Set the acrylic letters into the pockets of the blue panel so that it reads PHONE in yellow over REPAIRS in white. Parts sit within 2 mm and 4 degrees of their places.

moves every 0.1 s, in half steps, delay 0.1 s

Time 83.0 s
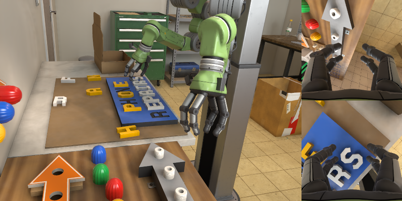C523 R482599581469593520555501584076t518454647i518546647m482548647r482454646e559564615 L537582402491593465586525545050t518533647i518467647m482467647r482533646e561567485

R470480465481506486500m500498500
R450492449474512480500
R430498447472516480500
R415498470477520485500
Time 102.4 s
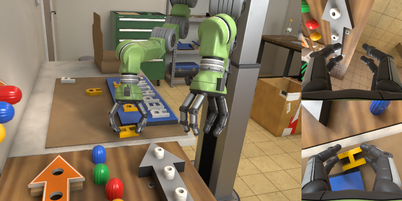C523 R485608446502592461400500496058t518462646i518536646m482543647r482457647e515550542 L536582402491593465586525545050t518533647i518467647m482467647r482533646e561566486

R500440523m500498500
R497452547502502501500r500503500
R496472580502506501500m500497500
R495490607500506500500
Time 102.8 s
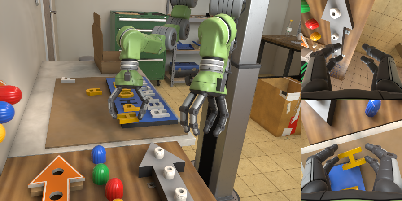C523 R484598458500592461400500499067t518459647i518541647m482543647r482457647e517552549 L537582402491593465586525545050t518533647i518467647m482467647r482533646e561566486

R493498623500506500500r500504500
R492500626500508500500m500496500
R492502625502508499500
R491502622502506499500r500504500
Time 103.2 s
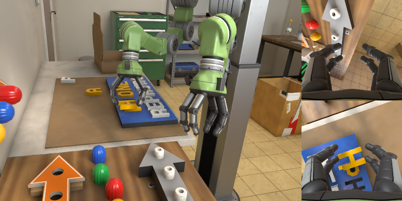C523 R482598481498592460400500504067t518459647i518541647m482543647r482457647e522561570 L537582402491593465586525545050t518533647i518467647m482467647r482533646e561566486

R492506612502506499500r500505500
R496512598502506499500m500495500
R497518570502504501500r500505500
R499520541502502501500r500505500
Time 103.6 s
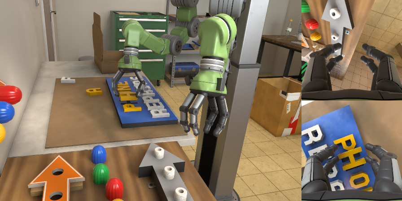C523 R481600501497592460400500507067t518459647i518541647m482543647r482457647e528565584 L537582402491593465586525545050t518533647i518467647m482467647r482533646e561566486

R499514518
Rm500494500r500506500
hold
hold
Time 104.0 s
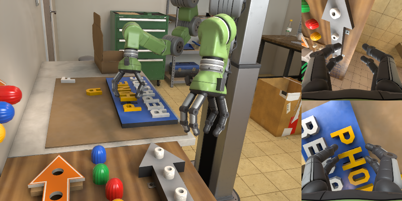C523 R480602503497592461400500508067t518459647i518541647m482542647r482458647e529566585 L536582402491593465586525545050t518533647i518467647m482467647r482533646e561566486

hold
R503506505500498500500
R505514505500494500500m500493500r500507500
R503514503m500493499r500507499
R501510502
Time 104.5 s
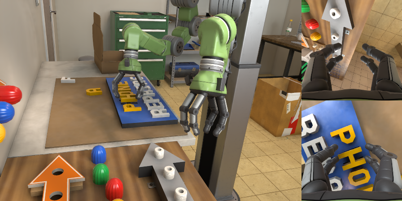C523 R481604503498592461400500505067t518459647i518541647m482542647r482458647e529566586 L537582402491593465586525545050t518533647i518467647m482467647r482533646e561566486

R501508502
R501508502
Rr500508500
Rm500493500
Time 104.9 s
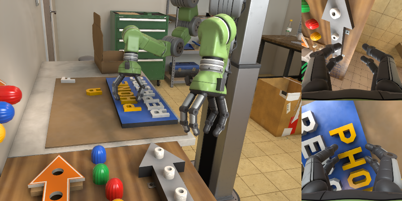C523 R481606503498592461400500505067t518459647i518541647m482542646r482458646e529567586 L537582402491593465586525545050t518533647i518467647m482467647r482533646e561566486

hold
Rr500508499
Rt500497500i500503500m500495500r500505499
Rt500491500i500508500m500502500r500499500
Rt500492500i500508500m500503500r500497500
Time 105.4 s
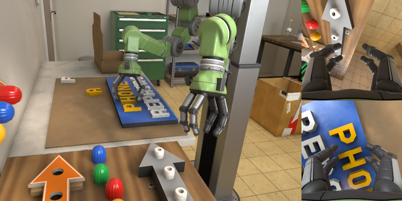C523 R481606503498592461400500505073t518455647i518544647m482543647r482457646e529567586 L537582402491593465586525545050t518533647i518467647m482467647r482533646e561566486

Rm500504500r500496500
Rm500504500r500496500
Rm500504500r500495500
Rm500503500
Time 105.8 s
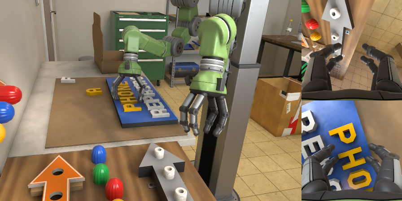C523 R481606503498592461400500505083t518450647i518549647m482547647r482453647e529567586 L536582402491593465586525545050t518533647i518467647m482467647r482533646e561566486

hold
hold
Rm500501500
R501494502
R501470502
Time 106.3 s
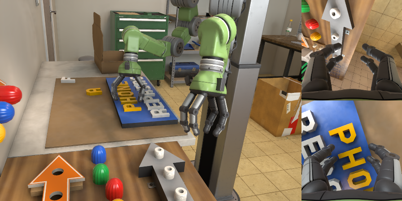C523 R481605503498592461400500505083t518450647i518549647m482549647r482451647e529567586 L537582402491593465586525545050t518533647i518467647m482467647r482533646e561566486

R503446503500502500500t500498500i500503500m500503500r500497500
R509452507501510498500t500492500i500508500m500508500r500492500
R518474509503520497500t500492500i500508500m500508500r500492500
R529488514502536492500
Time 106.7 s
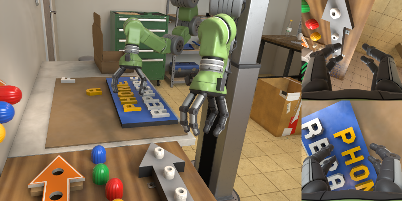C523 R482597504496592462401501513096t518444647i518556647m482555647r482444647e529564586 L537582402491593465586525545050t518533647i518467647m482467647r482533646e561566486

R536492518503552490500
R542486522501558488500
R544476522499558487500
R544464522497558487500
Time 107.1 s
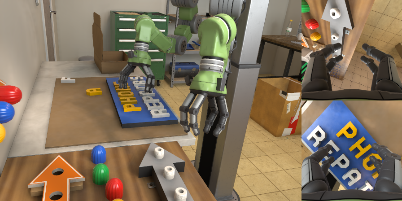C523 R490594508489593465414509550100t518442647i518558647m482557647r482442647e535565590 L537582402491593465586525545050t518533647i518467647m482467647r482533646e561566486

R543454524496558484500
R539456523494554484500
R533462522496546486500
R525482515497530489500
